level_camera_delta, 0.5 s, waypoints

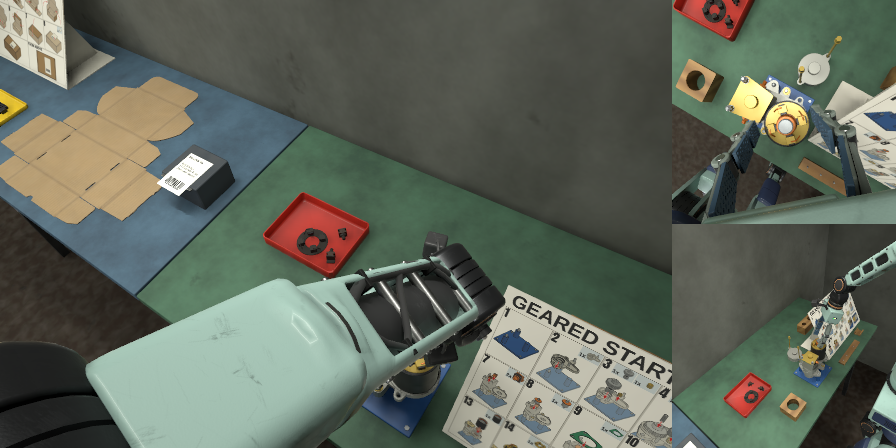R 51 648 292, -5 95 30, 99 1 15, 76. Base. Camera 1719, -8 79 61, 100 10 0

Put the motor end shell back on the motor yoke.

R496499568485546510470 B500500500
